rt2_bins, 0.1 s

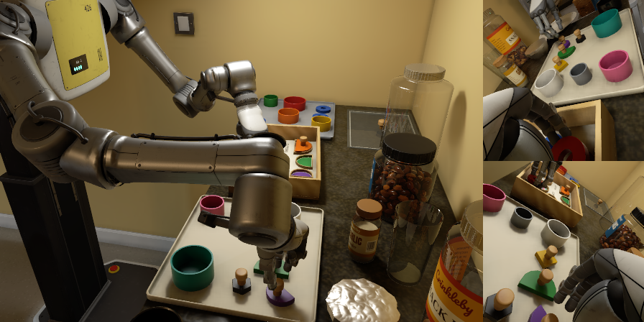R 723 -438 72, 0 0 -100, 25 97 0, 34, tips 14 25 134, 26 76 135, 6 76 135, -11 43 71. L 586 -26 61, -1 0 -100, -57 82 0, 48, tips 13 -19 134, 26 -82 136, 6 -83 135, -11 -46 61. Base. Camera 783 -948 573, -20 85 -48, 97 22 -1

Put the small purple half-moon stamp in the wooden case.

0 128 129 128 128 128 128 171 128 128 128 128 128 128 128 128 128 128 128 128 128 129 128 128 128 128 175 128 128 128 128 128 128 128 128 128 128 128 128 128 128 128
